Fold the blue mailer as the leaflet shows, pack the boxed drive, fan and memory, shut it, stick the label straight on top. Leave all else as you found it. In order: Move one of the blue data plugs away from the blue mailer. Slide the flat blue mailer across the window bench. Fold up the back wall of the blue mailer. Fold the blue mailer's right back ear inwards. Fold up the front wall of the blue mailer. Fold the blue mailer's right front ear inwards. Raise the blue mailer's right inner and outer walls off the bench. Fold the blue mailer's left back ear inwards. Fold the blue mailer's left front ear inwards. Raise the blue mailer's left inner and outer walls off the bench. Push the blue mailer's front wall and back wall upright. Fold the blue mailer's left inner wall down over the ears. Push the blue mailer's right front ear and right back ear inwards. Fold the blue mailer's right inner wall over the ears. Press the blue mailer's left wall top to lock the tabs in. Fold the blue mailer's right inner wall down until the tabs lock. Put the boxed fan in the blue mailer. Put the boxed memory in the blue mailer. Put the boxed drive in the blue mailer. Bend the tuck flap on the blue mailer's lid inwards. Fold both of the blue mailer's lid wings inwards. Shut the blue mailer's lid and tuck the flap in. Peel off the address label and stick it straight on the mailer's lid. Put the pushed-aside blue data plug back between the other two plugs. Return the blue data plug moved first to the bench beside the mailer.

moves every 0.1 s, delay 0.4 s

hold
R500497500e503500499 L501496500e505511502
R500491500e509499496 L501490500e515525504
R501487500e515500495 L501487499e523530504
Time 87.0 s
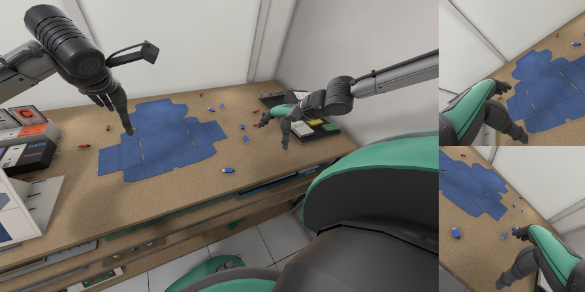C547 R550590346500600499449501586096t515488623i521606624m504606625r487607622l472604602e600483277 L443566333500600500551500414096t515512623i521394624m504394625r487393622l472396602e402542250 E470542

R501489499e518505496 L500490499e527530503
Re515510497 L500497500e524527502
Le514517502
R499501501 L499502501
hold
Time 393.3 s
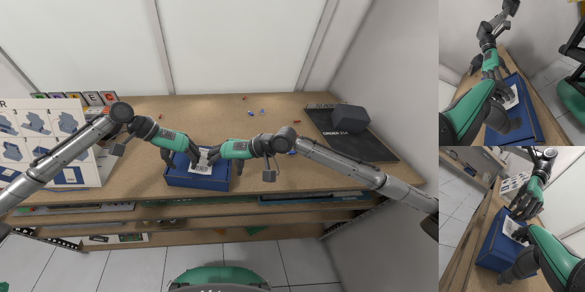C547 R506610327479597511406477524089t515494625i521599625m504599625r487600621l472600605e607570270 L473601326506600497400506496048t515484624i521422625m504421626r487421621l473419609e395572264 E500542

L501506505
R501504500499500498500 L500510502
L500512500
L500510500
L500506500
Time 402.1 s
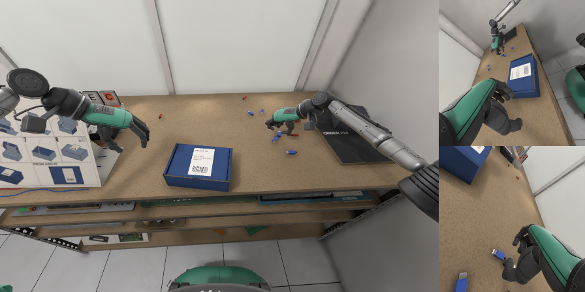C547 R564616380506598516412498547017t517524607i517569608m506543574r490540566l478539560e599562282 L437583328500600500407500463050t515486624i521421625m504420626r487420621l473418609e379552248 E500542

R501528501
R501524501
R500517500
R500509499
R500503499
hold
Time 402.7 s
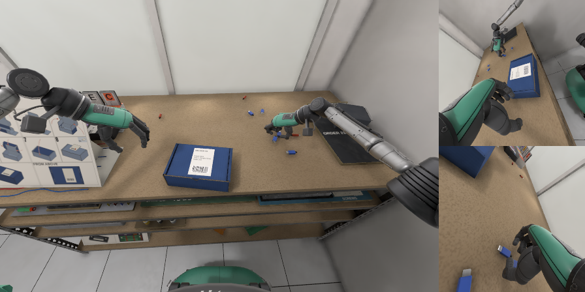C547 R564624380506599516410498544017t517525606i517570608m506543575r490540566l478539560e596564283 L437583328500600500407500463050t515486624i521421625m504420626r487420621l473418609e379552248 E500542

hold
Rt501505500i501495500
R501500500
hold
R500500500i500496501
Ri500496501
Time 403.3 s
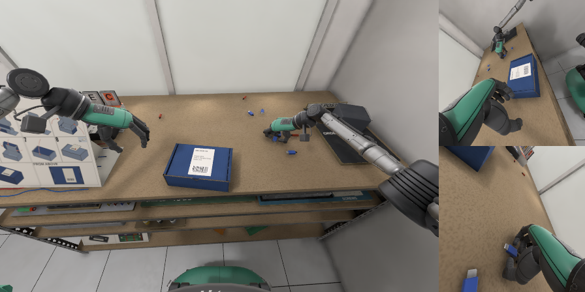C547 R565628380506598517410498545017t517525606i517570607m506543575r490540566l478539560e594566283 L437583328500600500407500463050t515486624i521421625m504420626r487420621l473418609e379552248 E500542

Rt500501500i500496500
Rt500503500i501495500
Rt500504500i501495500
Rt500499500i499500500
Rt500501499i500498499m500500499r500501499l500500499
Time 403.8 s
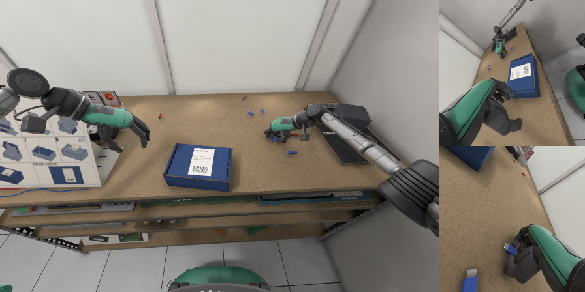C547 R565628380506598516410498545008t518530606i518563608m506543575r490540566l478539560e594566283 L437583328500600500407500463050t515486624i521421625m504420626r487420621l473418609e379552248 E500542

Rt500504498i500496498m500500497r500500497l501500497
Rt501506498i501495498
Rm500500497r500500497l501501497
Rt500506498i501494498m500500497r500500497
Rm500500497r500500497l500500498
R500499500m500500497r500500497l500500498
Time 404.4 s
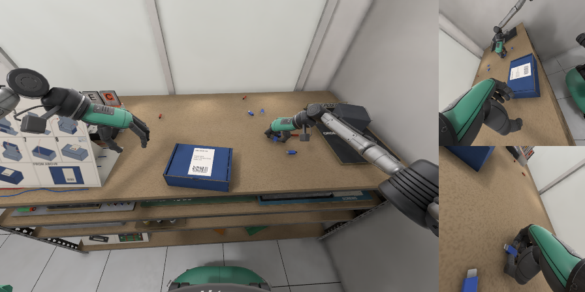C547 R565628380506598516410498544005t518532606i518560607m506543573r490540564l479539558e594566283 L437583328500600500407500463050t515486624i521421625m504420626r487420621l473418609e379552248 E500542

R500493500
R500485499500499500500i501493497m500500497r500501497l500501498
R501482494500497500500
R501484487500493500500m500500497l500501498
R503491475500488500500r500501499
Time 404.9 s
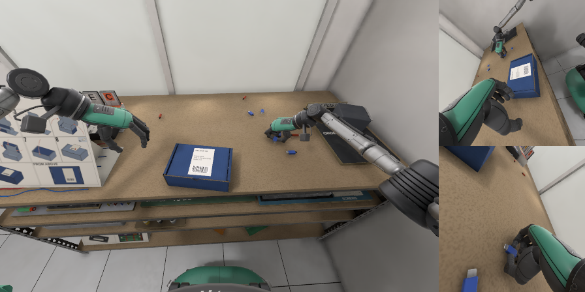C547 R565628380506599516410498545004t518532606i518560608m506543568r490540560l479540554e594566283 L437583328500600500407500463050t515486624i521421625m504420626r487420621l473418609e379552248 E500542

R503499467500484500500
R503511473500487500500m500501498r499501499e513502486
R501520486500493501500
R500518495
R499512498m500501500r500502499
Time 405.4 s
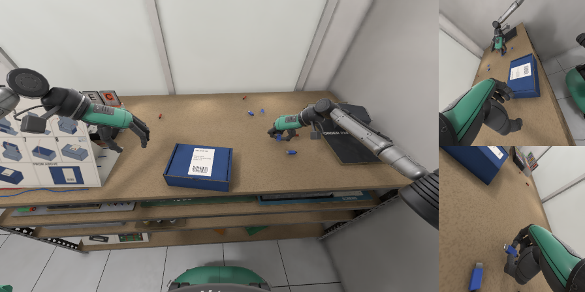C547 R565622372504598517405499532004t518532606i518560608m506544564r490541557l478542552e600565279 L437583328500600500407500463050t515486624i521421625m504420626r487420621l473418609e379552248 E500542

R500504500
hold
hold
hold
Rt500504498i501495498
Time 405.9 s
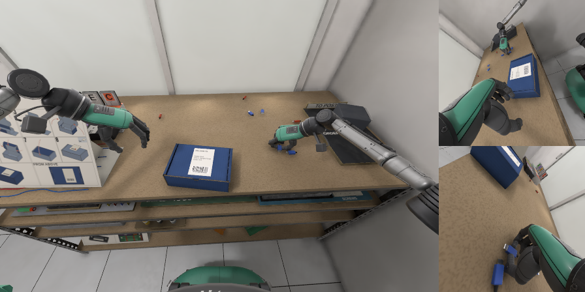C547 R566629367502598518403498523005t518532606i518560608m506545563r490543556l478542551e603567275 L437583328500600500407500463050t515486624i521421625m504420626r487420621l473418609e379552248 E500542

R500501500t500502499i500498499
Rt500499500i500501500
Rt500498500
Rt500497500i500502500
Rt500497500i500503500
Rt500494501i499508500m500499502r500499501l500499501
Rt499492501i498510501m500499505r500499502l500499504
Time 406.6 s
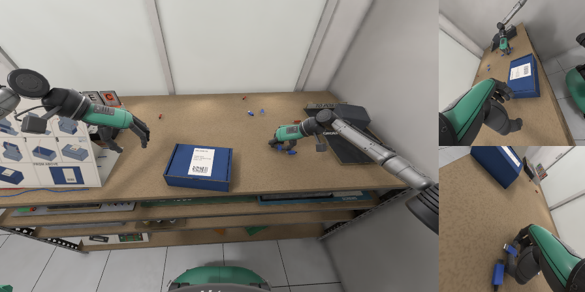C547 R566629367502598518403498523006t518532606i518561608m506545563r490543556l478542551e603567276 L437583328500600500407500463050t515486624i521421625m504420626r487420621l473418609e379552248 E500542

Rt499492501i499509501m500500506r500498506l500499503
Rt499494500i499506500m500500506r500499504l501499505
R500500500m500500505r500497504l501499504
R500498500t500500499i500500499m500499505r500499505l501499504
R500493500t500504499i501495499m500499502r500500503
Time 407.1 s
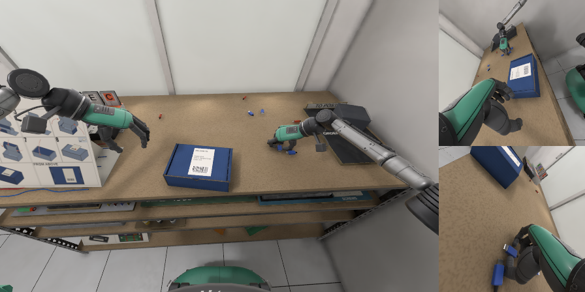C547 R566629367502598517403498523015t517526606i517568608m506544565r490542557l478541553e603567276 L437583328500600500407500463050t515486624i521421625m504420626r487420621l473418609e379552248 E500542

R501482500500501500500t500507499i501493499m500500497r500501499l500500498
R502474499500504500500t500507499i501493499m500500497r500500497l501500497
R505477497499510501500t500499501i499501501m500500502r500500502l500500501
R506485496498516503500t500498501i500500501m500500503r500500503
R507491495498519503500i499503501m500500503r500500502l500500502
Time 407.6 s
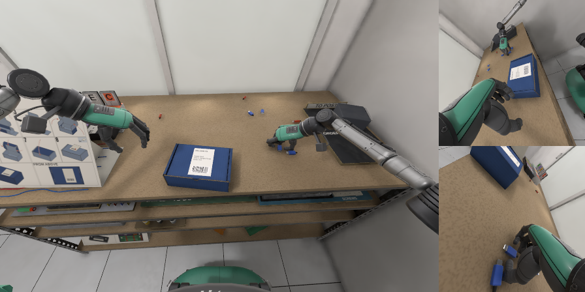C547 R566628367502598517403498523021t517522606i517571607m506544573r490540565l479539559e603567275 L437583328500600500407500463050t515486624i521421625m504420626r487420621l473418609e379552248 E500542

R507494495498520503500r500500501
R507497495498520503500
R506498495498519503500
R506500495497519502500
R507500496497520502500e509492491
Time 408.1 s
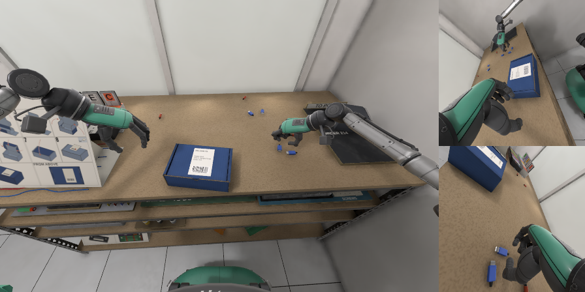C547 R568618365503599515410496543016t517525606i517568607m506544574r490540565l478539559e610563270 L437583328500600500407500463050t515486624i521421625m504420626r487420621l473418609e379552248 E500542

R507500496498520502500
R506499497498519502500
R506500496497519502500
R507500496497520502500
R507500496497520502500
